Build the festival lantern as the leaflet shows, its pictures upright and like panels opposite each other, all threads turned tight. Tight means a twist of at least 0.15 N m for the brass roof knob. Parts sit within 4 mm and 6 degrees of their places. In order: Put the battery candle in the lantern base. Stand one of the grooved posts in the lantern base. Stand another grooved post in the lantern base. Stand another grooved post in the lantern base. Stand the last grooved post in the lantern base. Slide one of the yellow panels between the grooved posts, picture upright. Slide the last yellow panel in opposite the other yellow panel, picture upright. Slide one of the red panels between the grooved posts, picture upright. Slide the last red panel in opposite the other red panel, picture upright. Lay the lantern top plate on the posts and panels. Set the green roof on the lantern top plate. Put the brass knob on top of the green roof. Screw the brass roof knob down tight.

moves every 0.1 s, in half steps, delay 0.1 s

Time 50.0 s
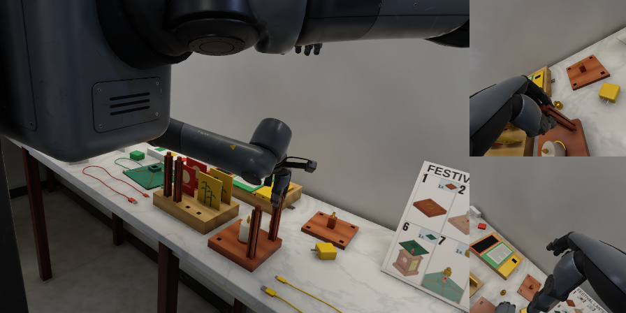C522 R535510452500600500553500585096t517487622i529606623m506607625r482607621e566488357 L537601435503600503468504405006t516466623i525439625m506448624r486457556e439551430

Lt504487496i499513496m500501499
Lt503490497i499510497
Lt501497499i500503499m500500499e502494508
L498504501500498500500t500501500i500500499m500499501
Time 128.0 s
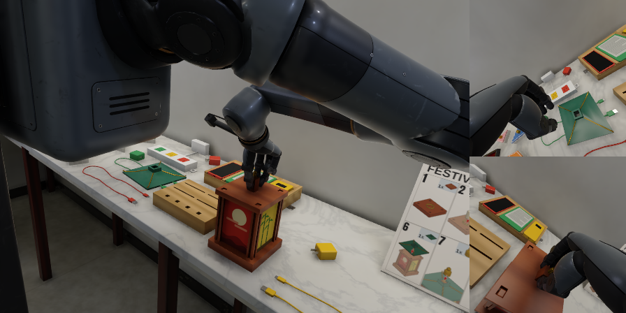C522 R521588434499600505561497579014t517525624i524556625m506556625r486543556e563522343 L429574516500600500446500416018t516470623i525436625m506436625r487460566e348490448

hold
R500502500t502516496i499490496m500493497 L504506503t500503501i500498500m500497500
Rt501506499i500497499m500498499 L508514507500502500500t500508501i501492500m500492500
Rt500499500i500501500m500501500 L514538510500506500500t500513500i501487500m500487500
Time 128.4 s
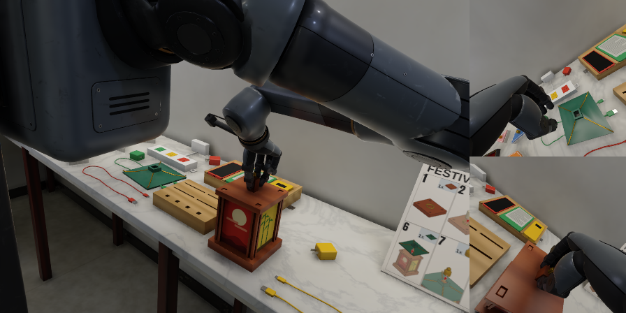C522 R521588433499600505561497579015t517525624i524556625m506556625r486543556e563522343 L429576516500600500446500416021t516472624i525434625m506434625r487460566e349492448

R500502500500498500500t500499500i500501500m500501500 L521560514500510500500t500512500i501488500m500488500
Rt500498500i500502500m500502500 L525578518500512500500
R501500502t500498500i500502500m500502500 L526586520500512500500e534562525
R500490500t500495500i501507500m500507500r500499502 L525592518500512500500
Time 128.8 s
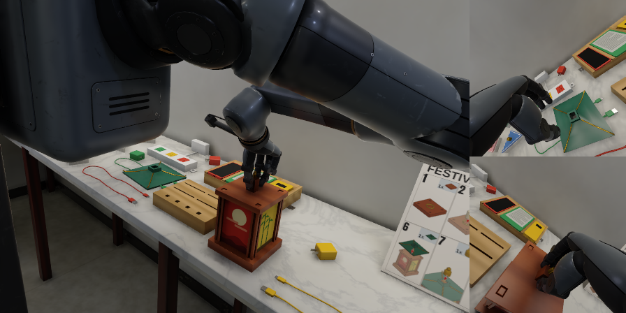C522 R521588433499600505561497579020t517522624i525558625m506559625r486543556e563522343 L434590520500600500440499420047t516485624i526421625m506421625r487460566e354505454

R500476500500502500500t500495500i501512500m500511500r500499505 L528588519502514499500
R500458500t500498500r500499505 L524582517502512499500
R502448499500502500500t500502500r500499505 L519570515502510499500
R508456494500504500500t500504500r500499505 L514550510502508499500
